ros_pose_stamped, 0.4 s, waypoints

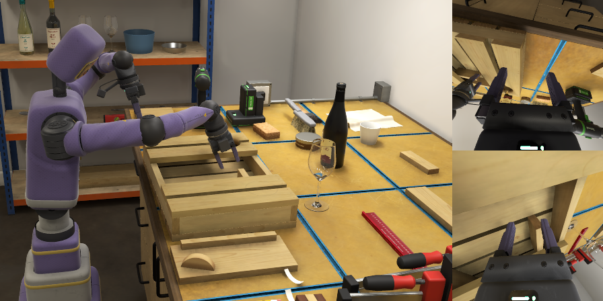R 541 -90 84, 36 -5 -93, 93 3 36, 44. L 288 151 172, 24 -14 -96, 0 99 -14, 68. Camera 112 -1642 803, 24 89 -39, 97 -24 4
right_pose: {position: {x: 0.5414, y: -0.0897, z: 0.0844}, orientation: {x: 0.687, y: 0.703, z: 0.111, w: 0.150}}
right_gripper: {position: 0.0436}
left_pose: {position: {x: 0.2880, y: 0.1515, z: 0.1718}, orientation: {x: -0.007, y: 0.990, z: -0.071, w: 0.121}}
left_gripper: {position: 0.0677}

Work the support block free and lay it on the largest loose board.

right_pose: {position: {x: 0.5516, y: -0.1117, z: 0.0968}, orientation: {x: 0.659, y: 0.710, z: 0.079, w: 0.234}}
left_pose: {position: {x: 0.2878, y: 0.1498, z: 0.1721}, orientation: {x: -0.006, y: 0.990, z: -0.071, w: 0.121}}
